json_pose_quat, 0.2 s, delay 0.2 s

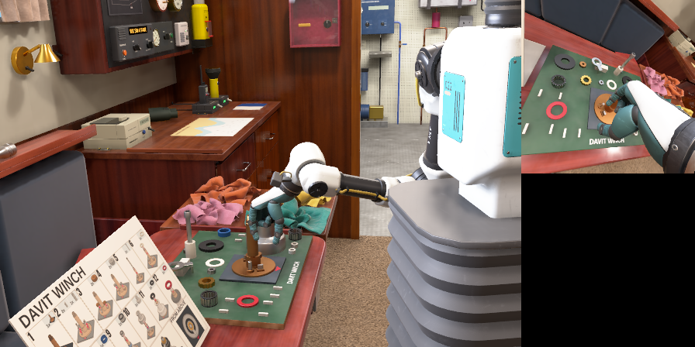R 373 -356 143, 5 9 -99, 78 -62 -1, 26, tips 15 19 125, 15 75 126, 7 44 74, -10 40 66, -22 39 59. Base. Camera 449 895 677, -5 -96 -28, -100 7 -4
{"arm": {"position": [0.373, -0.356, 0.143], "rotation": [0.028, -0.900, -0.433, -0.042], "gripper": 0.026, "thumb": [0.015, 0.019, 0.125], "index": [0.015, 0.075, 0.126], "middle": [0.007, 0.044, 0.074], "ring": [-0.010, 0.040, 0.066], "little": [-0.022, 0.039, 0.059]}, "base": [0.000, 0.000, 0.000]}

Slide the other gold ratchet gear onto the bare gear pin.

{"arm": {"position": [0.430, -0.327, 0.180], "rotation": [-0.018, -0.848, -0.527, 0.045], "ring": [-0.010, 0.040, 0.065]}}
